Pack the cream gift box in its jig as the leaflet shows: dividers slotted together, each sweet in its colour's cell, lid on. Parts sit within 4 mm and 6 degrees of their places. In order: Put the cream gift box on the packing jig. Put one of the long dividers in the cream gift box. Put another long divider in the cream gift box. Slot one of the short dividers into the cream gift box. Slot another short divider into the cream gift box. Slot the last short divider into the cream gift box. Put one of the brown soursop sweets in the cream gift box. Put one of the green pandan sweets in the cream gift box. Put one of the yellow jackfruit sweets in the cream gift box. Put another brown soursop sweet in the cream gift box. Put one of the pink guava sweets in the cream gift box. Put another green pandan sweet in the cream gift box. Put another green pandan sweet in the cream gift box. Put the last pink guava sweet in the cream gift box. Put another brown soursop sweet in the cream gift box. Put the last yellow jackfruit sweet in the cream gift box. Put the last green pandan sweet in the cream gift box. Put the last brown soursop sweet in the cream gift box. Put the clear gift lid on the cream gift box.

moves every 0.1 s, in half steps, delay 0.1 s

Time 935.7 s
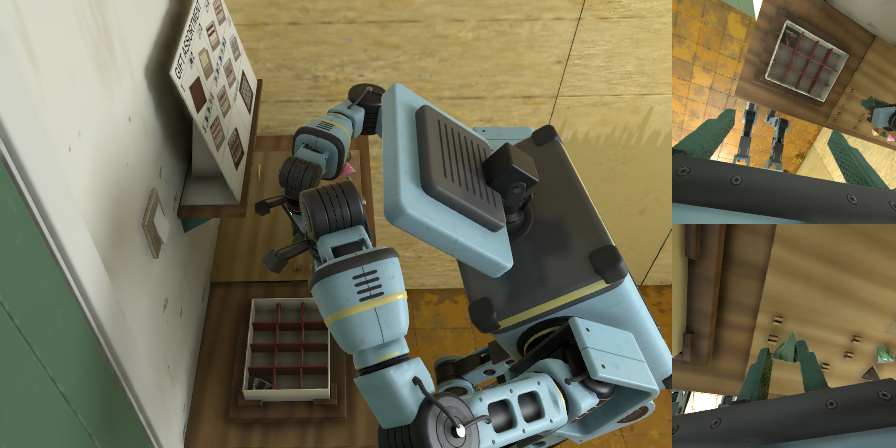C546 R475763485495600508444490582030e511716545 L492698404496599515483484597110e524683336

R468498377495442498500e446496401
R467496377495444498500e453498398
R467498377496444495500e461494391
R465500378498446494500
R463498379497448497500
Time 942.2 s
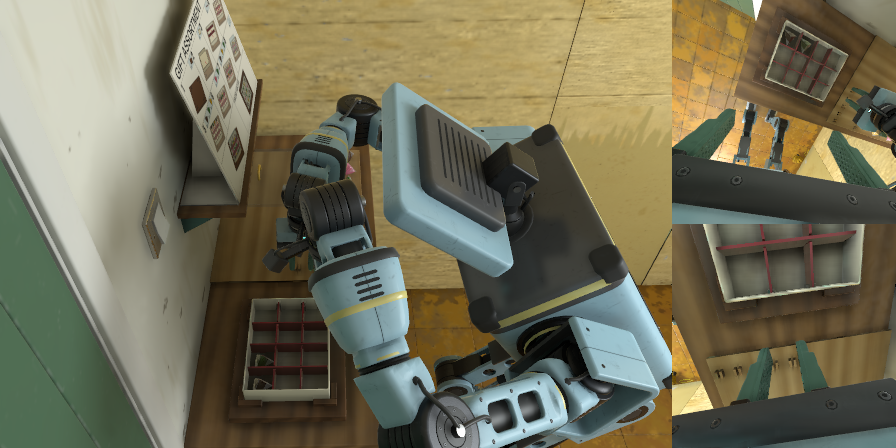C546 R480763478490600499401490489030e516718553 L493698404496599515483484597110e524683336

R547512623500492506503
R549512625500492506500
R549512623500494504500
R546510622500494504500
R546510622500492504503
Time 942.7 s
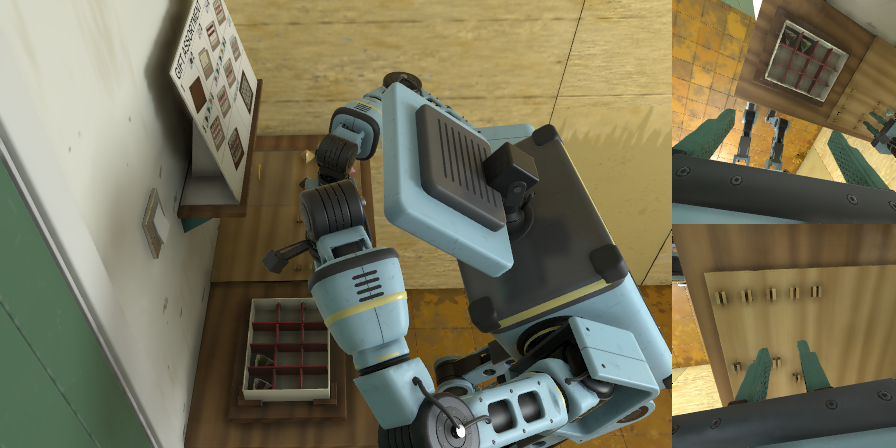C546 R493766512485599497403485483033e549720577 L493698404496599515483484597110e524683336

R548510621498492505500
R548512621498494505500e648494528
R544518612500496504500e631500513
R539526599502496504500e604504500
R523532562e564498497
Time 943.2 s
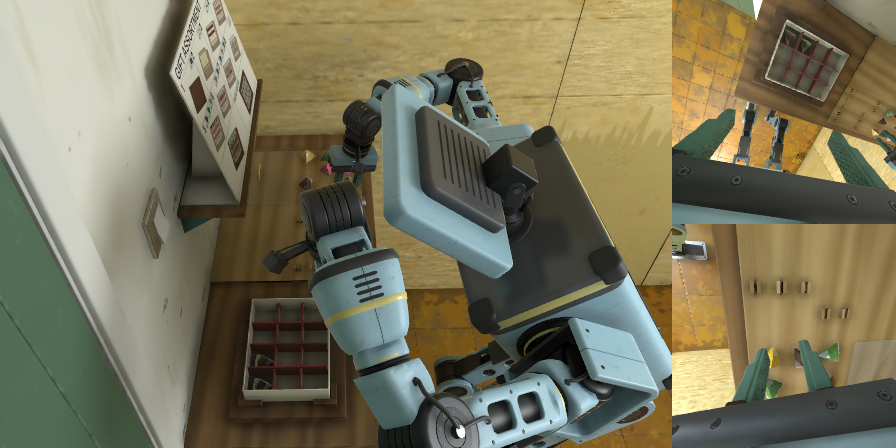C546 R505770543480598495405480477036e585720583 L493698404496599515483484597110e524683336

R508536525500498500500
R500524504
R500508500
hold
hold
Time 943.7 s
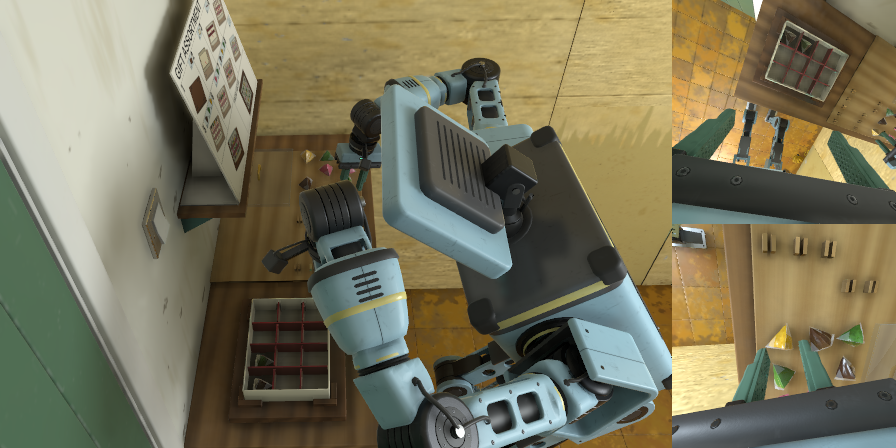C546 R507775548480598494405479476036e588719583 L492698404496599515483484597110e524683336

R498508501500502500500
R497520499
R499532498500502500500
R500538500
R500532500
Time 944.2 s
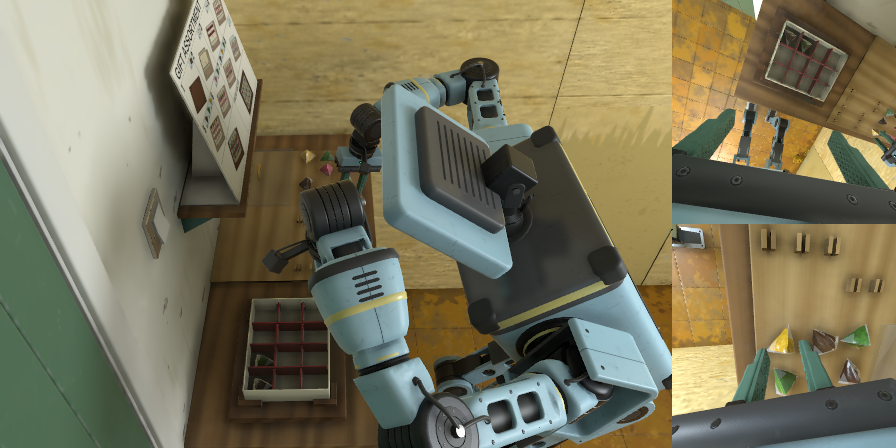C546 R507780548480598495405479477036e587719583 L492698404496599515483484597110e524683336

R500520500
R500510500
hold
hold
R500502500500502500490
